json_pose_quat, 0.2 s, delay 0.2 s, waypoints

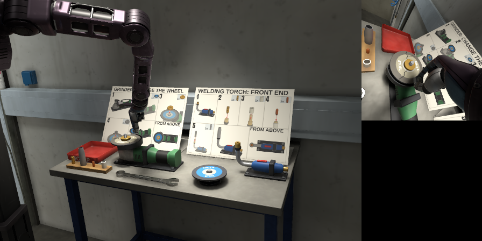R 374 -370 152, 0 1 -100, 90 45 0, 8, tips 12 25 104, 13 54 105, 6 37 53, -8 34 48, -18 34 43. Base. Camera -854 -672 550, 95 9 -29, 7 -99 -7
{"arm": {"position": [0.374, -0.370, 0.152], "rotation": [0.003, -0.527, -0.850, -0.003], "gripper": 0.008, "thumb": [0.012, 0.025, 0.104], "index": [0.013, 0.054, 0.105], "middle": [0.006, 0.037, 0.053], "ring": [-0.008, 0.034, 0.048], "little": [-0.018, 0.034, 0.043]}, "base": [0.000, 0.000, 0.000]}

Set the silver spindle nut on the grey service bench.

{"arm": {"position": [0.350, -0.412, 0.153], "rotation": [0.001, -0.764, -0.645, -0.001], "gripper": 0.000, "thumb": [0.014, 0.036, 0.101], "index": [0.014, 0.043, 0.102], "middle": [0.006, 0.038, 0.053], "ring": [-0.008, 0.035, 0.048]}, "base": [0.000, 0.001, 0.000]}
